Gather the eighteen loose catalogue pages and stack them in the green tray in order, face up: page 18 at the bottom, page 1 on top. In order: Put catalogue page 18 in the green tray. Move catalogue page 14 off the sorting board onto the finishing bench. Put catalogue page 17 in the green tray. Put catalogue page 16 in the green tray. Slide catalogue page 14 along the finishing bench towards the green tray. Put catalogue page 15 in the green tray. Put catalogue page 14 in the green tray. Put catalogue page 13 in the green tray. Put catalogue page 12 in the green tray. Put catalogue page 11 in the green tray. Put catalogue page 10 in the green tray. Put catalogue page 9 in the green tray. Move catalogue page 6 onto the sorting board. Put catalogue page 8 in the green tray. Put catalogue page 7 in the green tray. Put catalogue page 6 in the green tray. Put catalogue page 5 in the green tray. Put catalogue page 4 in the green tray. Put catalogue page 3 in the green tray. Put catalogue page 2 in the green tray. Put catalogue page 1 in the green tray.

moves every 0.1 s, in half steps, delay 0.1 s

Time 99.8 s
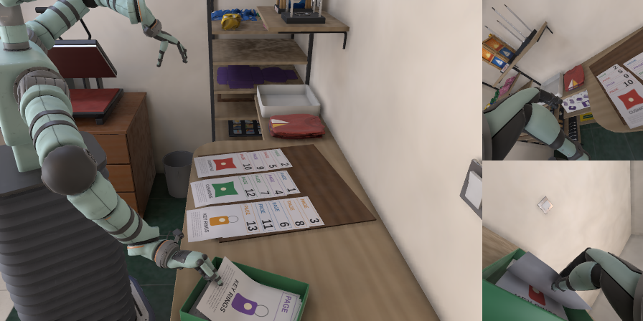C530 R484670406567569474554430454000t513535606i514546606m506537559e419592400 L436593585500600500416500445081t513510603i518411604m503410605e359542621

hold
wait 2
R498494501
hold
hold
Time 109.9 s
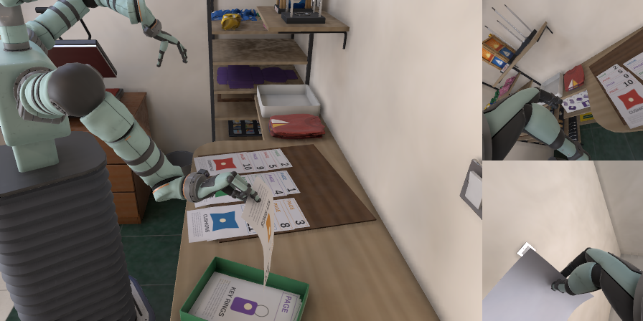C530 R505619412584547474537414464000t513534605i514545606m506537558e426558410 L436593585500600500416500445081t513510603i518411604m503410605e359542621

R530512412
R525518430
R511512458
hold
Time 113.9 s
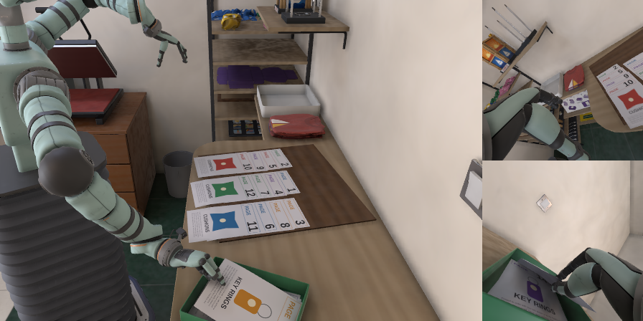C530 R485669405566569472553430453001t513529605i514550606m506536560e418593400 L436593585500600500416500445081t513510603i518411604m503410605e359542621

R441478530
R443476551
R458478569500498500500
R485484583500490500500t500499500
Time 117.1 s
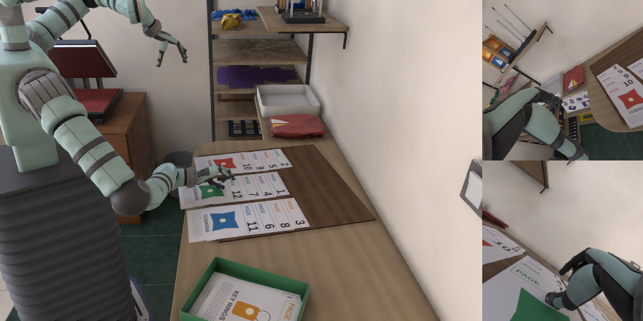C530 R484674519566571525572431502023t513515604i513564605m506536562e431634437 L436593585500600500416500445081t513510603i518411604m503410605e359542621

R430490487501506491500
R415496486503510491500
R413498485503510489500
R415500484503508489500
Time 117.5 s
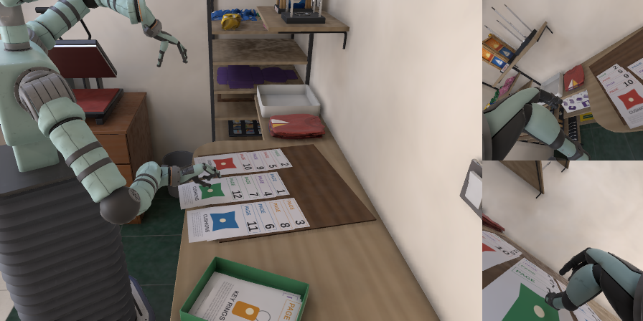C530 R472672516570567523570428498023t513515604i513564605m506536562e424639435 L436593585500600500416500445081t513510603i518411604m503410605e360542621

R415500484503508489500
R415500486503508489500
R417504485503508491500e430528500
R430522487502506493500
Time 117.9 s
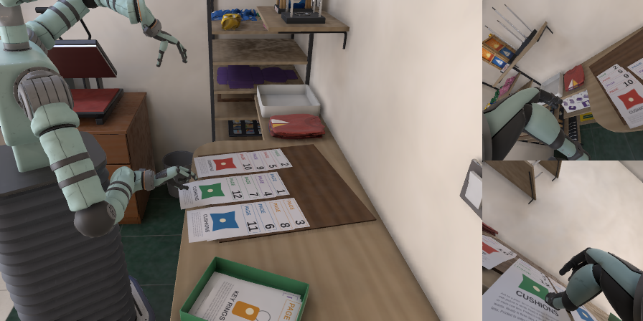C530 R453672512577561520563423493023t513515604i513564605m506536562e408647433 L436593585500600500416500445081t513510603i518411604m503410605e360542621

R450542489
R477552495
R507552502
R534530508
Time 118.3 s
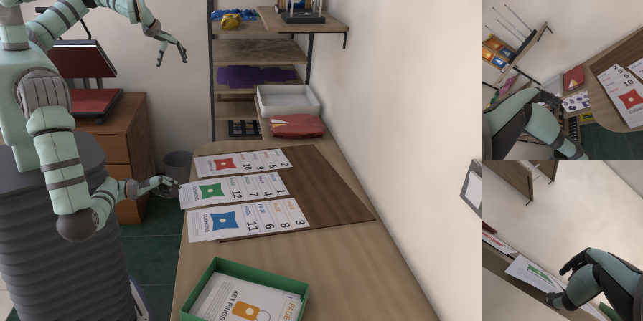C530 R442680510579558518560421490023t513515604i513564605m506536562e399650434 L436593585500600500416500445081t513510603i518411604m503410605e360542621

R548506511501500502500
R534498508
hold
hold
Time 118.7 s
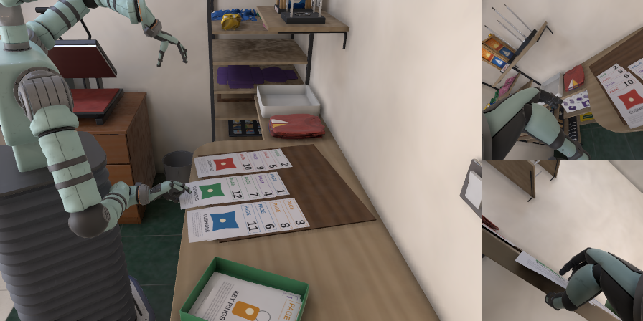C530 R451685512579559518561421490023t513515604i513564605m506536562e404650437 L436593585500600500416500445081t513510603i518411604m503410605e360542621

hold
hold
hold
hold
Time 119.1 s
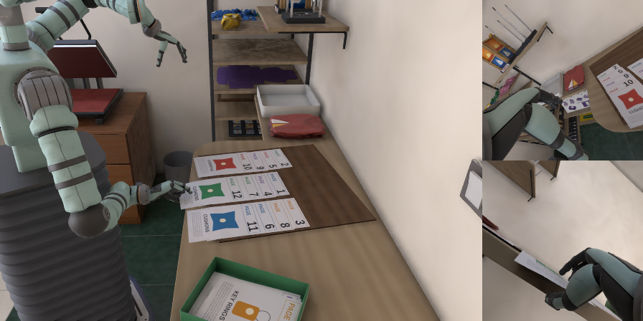C530 R451685512579559518561421490023t513515604i513564605m506536562e404650437 L436593585500600500416500445081t513510603i518411604m503410605e360542621

R498498501
R498498501
hold
hold
R503492501t500505500i500496500
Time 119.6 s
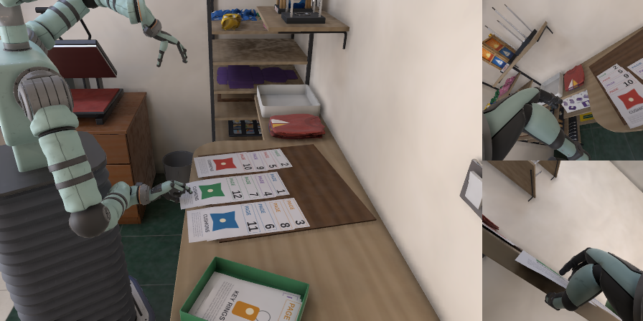C530 R451685512579559518561421490023t513515604i513564605m506536562e404650438 L436593585500600500416500445081t513510603i518411604m503410605e360542621

R508486504500502500500
R503480503i500496500e509496501
R498474501t500504500i500496500
R497470499i500496500
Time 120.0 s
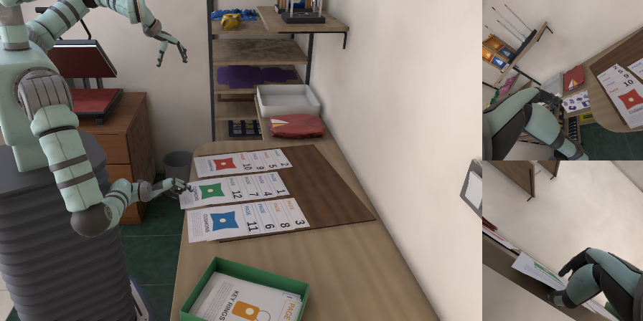C530 R452681513579559517561422490016t513519604i513559605m506536562e406649437 L436593585500600500416500445081t513510603i518411604m503410605e360542621

R495472497t500503500i500496500
R495476497t500503500i500496500
R496482499t500504500i500496500
R496486501t500504500i500496500
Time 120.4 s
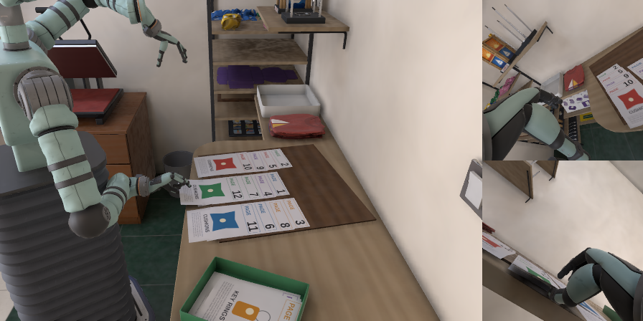C530 R451677512579559518561422490010t513523604i513554605m506536562e405649436 L436593585500600500416500445081t513510603i518411604m503410605e360542621

R498488501t500504500i500496500
R497488499t499504500i500496500
R496488499t499504500i500496500
R497488499t500504500i501495500
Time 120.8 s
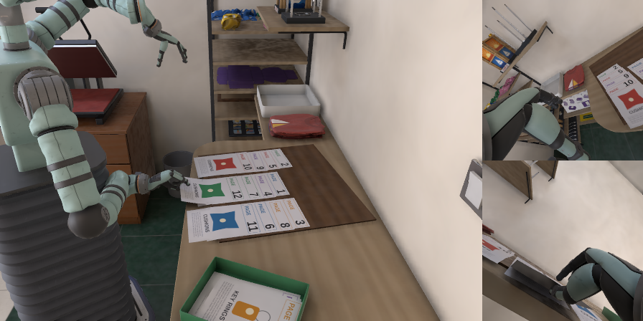C530 R451674512579559518561422490003t512528604i513550605m506536562e405649435 L436593585500600500416500445081t513510603i518411604m503410605e360542621

R499484498t500504500i500495500
R504468501501500496500t500504500i500495500
R512448504503500491500t500504500i501495500
R523428505504500486500t500504500i501495499
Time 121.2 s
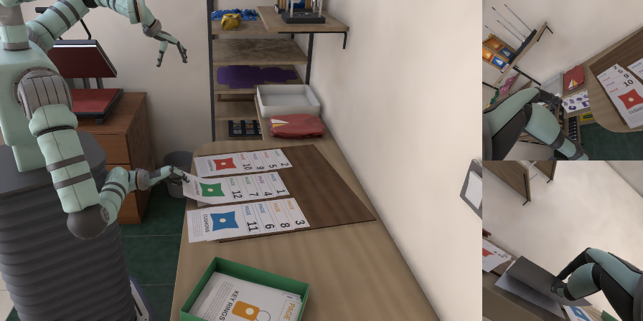C530 R452669513580557518559420489000t513532604i514545606m506536562e405648434 L436593585500600500416500445081t513510603i518411604m503410605e360542621

R534414508503500484500t500504500i501494498e534486499
R546410510503498484500t500506500
R556414511503494484500t500504499i500497499
R564420510502492487500t501509498i501494498m500500499
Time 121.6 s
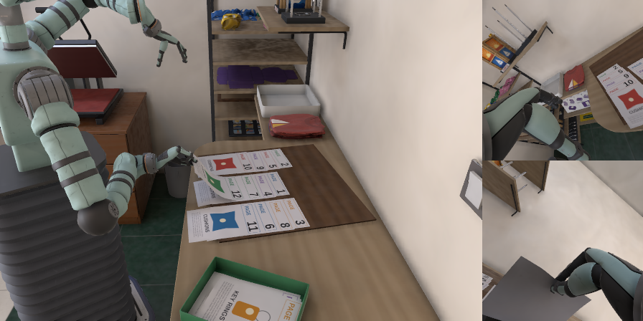C530 R461651515586548520551415488000t512531606i514542605m506536562e411645434 L436593585500600500416500445081t513510603i518411604m503410605e360542621

R571424506503490491500m500500498
R579430491502488493500m500500497
R578434470503486495500
R560438434501492497500e543394433
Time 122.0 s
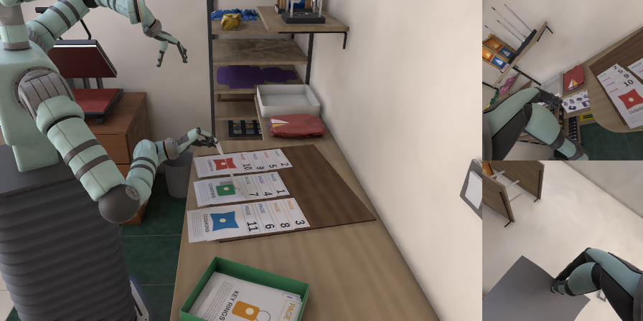C530 R478635514586542528546412491000t512532606i514542605m506537560e427633431 L436593585500600500416500445081t513510603i518411604m503410605e360542621

R539444401499502498500m500500499e515388419
R527454386499508498500e495386422
R525462380500510500500
R525470378500514500500
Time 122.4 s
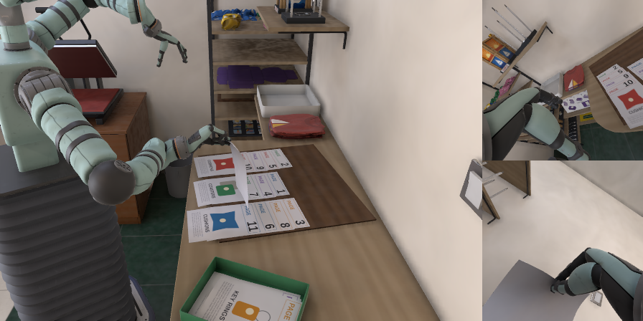C530 R488624492587541528545411490000t512532606i514542605m506537559e431608414 L436593585500600500416500445081t513510603i518411604m503410605e359542621

R525476380500516500500
R525482380500516500500
R527484377499518498500
R526490375500522500500
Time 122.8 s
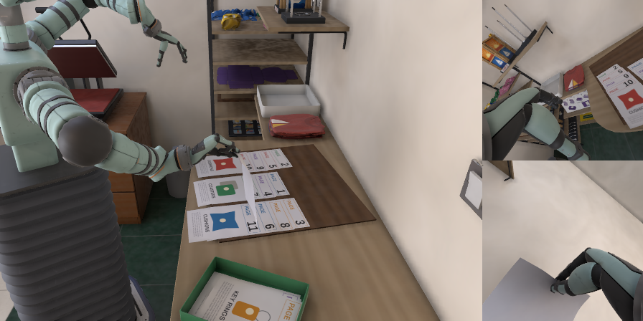C530 R494619465589541519544411486000t512532606i514542605m506537558e427580405 L436593585500600500416500445081t513510603i518411604m503410605e359542621

R522496377501526502500
R519498386501532502500
R515498400499536504500
R512498410501538508500
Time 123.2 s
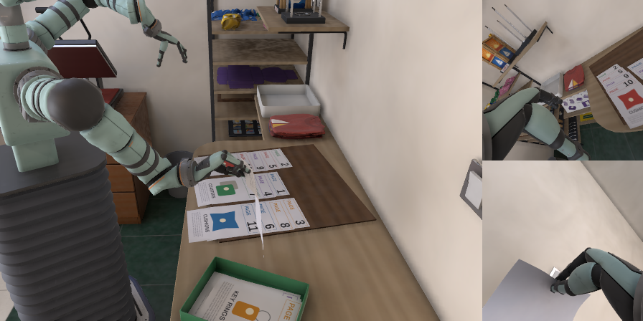C530 R500619439591542502542412477000t512532606i514542605m506537558e426564407 L436593585500600500416500445081t513510603i518411604m503410605e360542621

R513498413501538508500
R515498406501538508500
R517500398501536508500
R517504393500526506500
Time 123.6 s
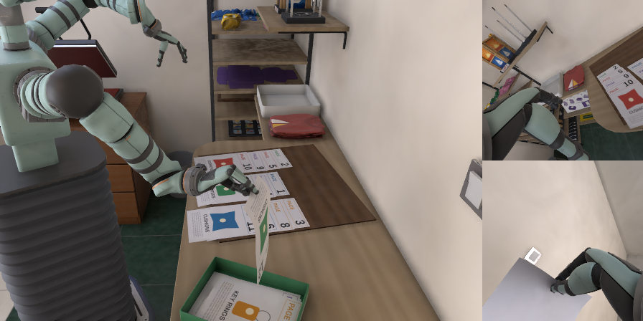C530 R504619418585548478539415465000t512532606i514542605m506537558e425558409 L436593585500600500416500445081t513510603i518411604m503410605e359542621

R520506394499514504500
R524512408
R525518429
R512512460
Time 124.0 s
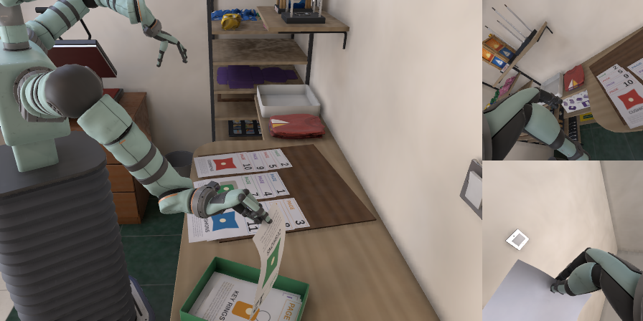C530 R510621397582550471538416462000t512532606i514542605m506537558e425558409 L436593585500600500416500445081t513510603i518411604m503410605e359542621

R500504487
hold
hold
R496498499500502500500
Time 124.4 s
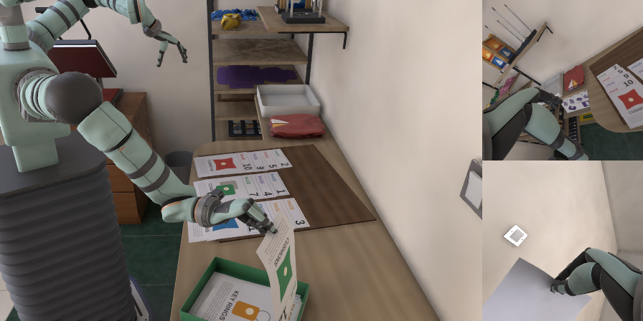C530 R512622394581550471538416462000t512532606i514542605m506537558e425561408 L436593585500600500416500445081t513510603i518411604m503410605e359542621

hold
hold
hold
hold
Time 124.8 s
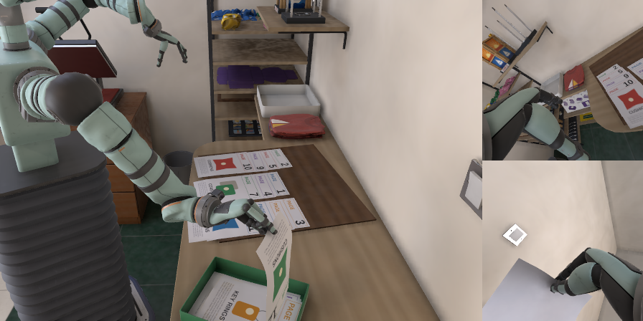C530 R512622394581550470538416461000t512532606i514542605m506537558e425561408 L436593585500600500416500445081t513510603i518411604m503410605e359542621

hold
hold
R503496516
R507504527
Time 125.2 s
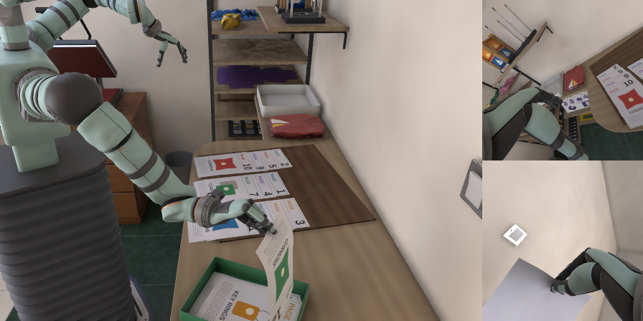C530 R512622394581550470538416461000t512532606i514542605m506537558e425561408 L436593585500600500416500445081t513510603i518411604m503410605e359542621

R503542520
R490574509
R454566513499498498500
R417542523
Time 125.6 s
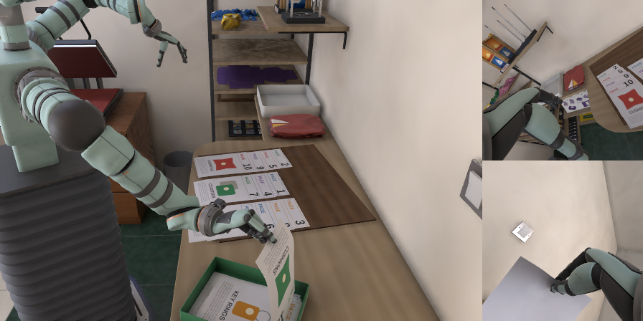C530 R509635399581550470538416462000t512532606i514542605m506537558e424574404 L436593585500600500416500445081t513510603i518411604m503410605e359542621

R404536530500498500500
R407544531501498502500
R418558525502498506500
R432572518504498511500
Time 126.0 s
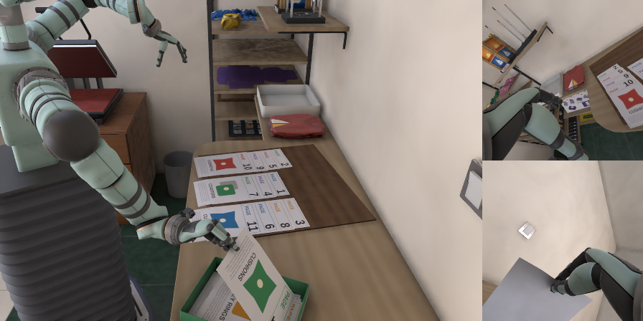C530 R491644405581551471539416462000t512532606i514542605m506537558e423576403 L436593585500600500416500445081t513510603i518411604m503410605e359542621

R454586509507498521500
R475590502511498526500
R488576502510498524500
R492552503506498519500
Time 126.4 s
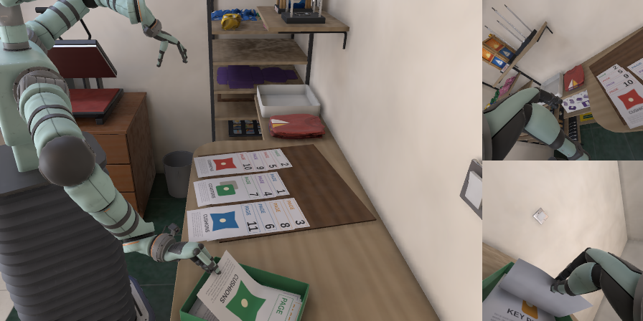C530 R483664406573564476552426458000t512532606i514542605m506537558e419587400 L436593585500600500416500445081t513510603i518411604m503410605e360542621

R494524502
hold
R498496501
hold
hold
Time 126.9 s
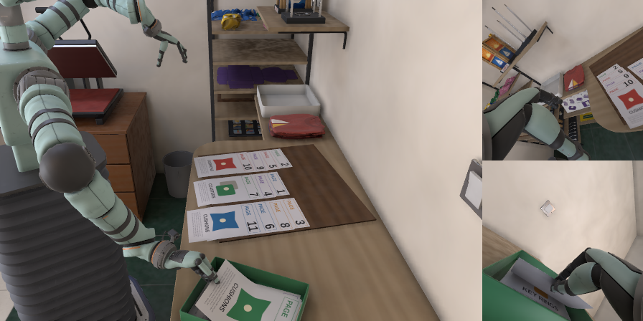C530 R483669406569569478557430457000t512532606i514542605m506537558e419591400 L436593585500600500416500445081t513510603i518411604m503410605e359542621

hold
hold
R496494501
hold
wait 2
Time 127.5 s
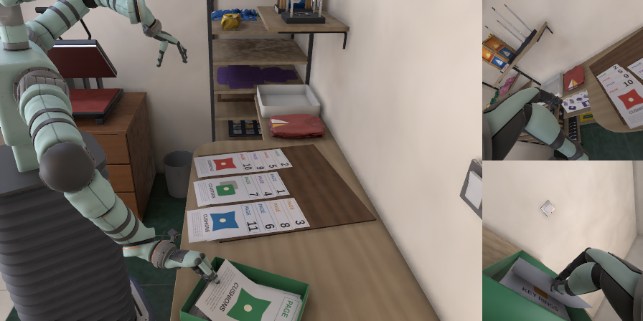C530 R483669406569569478557430457000t512532606i514542605m506537558e419591400 L436593585500600500416500445081t513510603i518411604m503410605e359542621

R497496499t501507498i501496499
R497494499t500497499i499506501m500500502
R496492501t500487499i498517501m500500503
R491490503t500484499i498519500m500500504
R464484512t500486499i499517499
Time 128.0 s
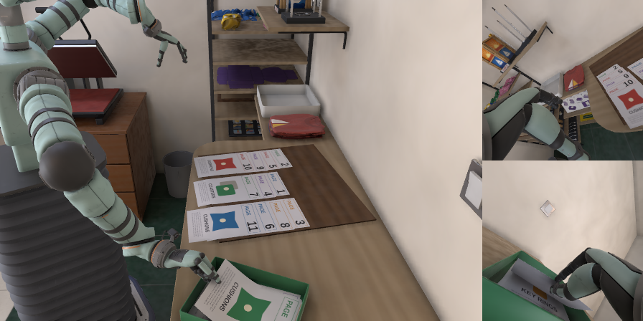C530 R482669406569569478557430457005t512526605i513551607m506536561e419590400 L436593585500600500416500445081t513510603i518411604m503410605e359542621

R437478525e502480499
R439476545e503492501
R461478566
R495484580500488500500
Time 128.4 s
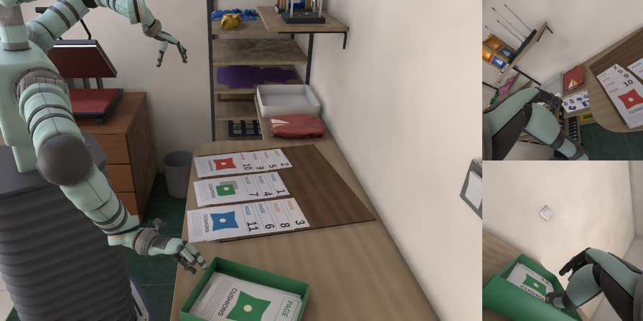C530 R471664414569569478557430457022t512515604i513564605m506537563e419587400 L436593585500600500416500445081t513510603i518411604m503410605e359542621

R527490588500476500500
R545494597501468502500
R550494606501464502500
R551496609500464500500
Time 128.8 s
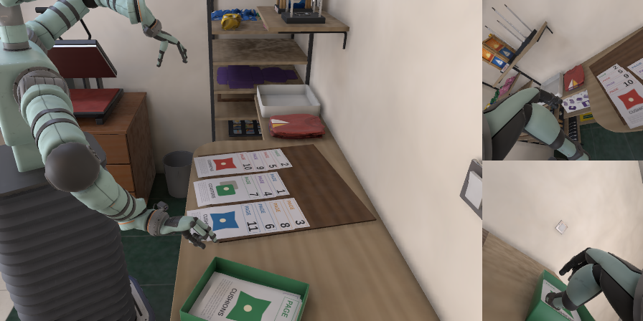C530 R478663435571570490564430468023t512515604i513564605m506537563e421591401 L436593585500600500416500445081t513510603i518411604m503410605e360542621

R551500609500462500500
R551512609501462502500
R550526608503464501500
R545534599503466501500
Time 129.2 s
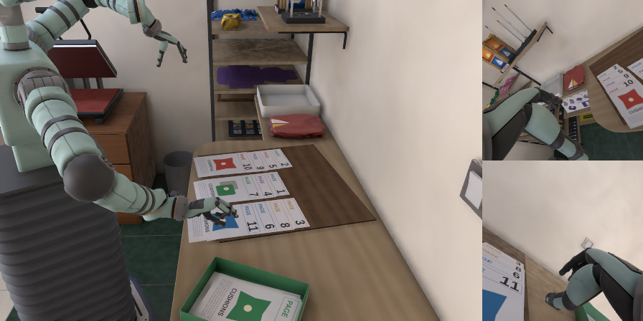C530 R490666460571570509571431487023t512515604i513564605m506537563e425600406 L436593585500600500416500445081t513510603i518411604m503410605e360542621

R539532586501470502500
R531524568500476500500
R520518548500482500500
R509518527
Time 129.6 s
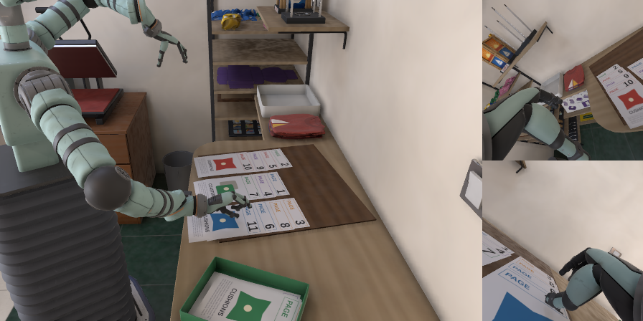C530 R499673478567570524572431502023t512515604i513564605m506537563e430612415 L436593585500600500416500445081t513510603i518411604m503410605e360542621

R501518508
R496512499
R493504498
R480498496
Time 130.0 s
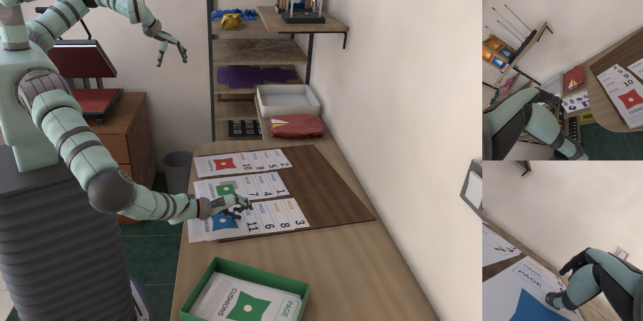C530 R499676479566570525572431502022t513516604i513564605m506537563e430615416 L436593585500600500416500445081t513510603i518411604m503410605e359542621

R462498494
R448498488
R441494486e485490482
R457480491t500497501
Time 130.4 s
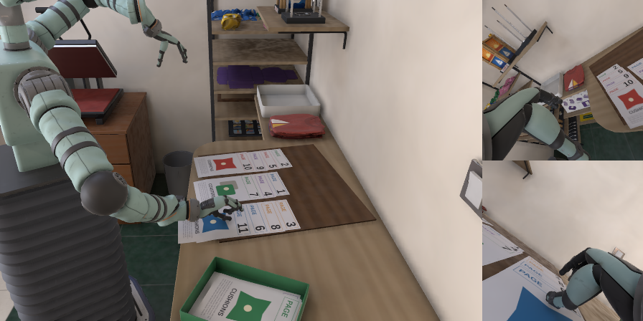C530 R490676477566571525573431502021t513517604i513564605m506537563e427614413 L436593585500600500416500445081t513510603i518411604m503410605e360542621

R473470496t500498501
R456478494501504496500t500499500
R429490490501510491500t500501500
R415496490503512491500
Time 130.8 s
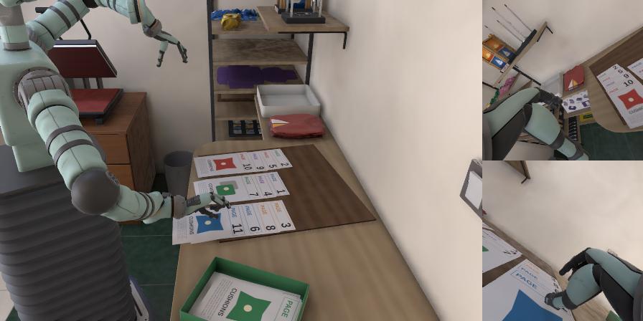C530 R481672475568569523571430501024t513514605i513564605m506537563e425611410 L436593585500600500416500445081t513510603i518411604m503410605e360542621

R412498489504512488500
R414500488503514489500
R414500488503514489500
R415498490503512489500
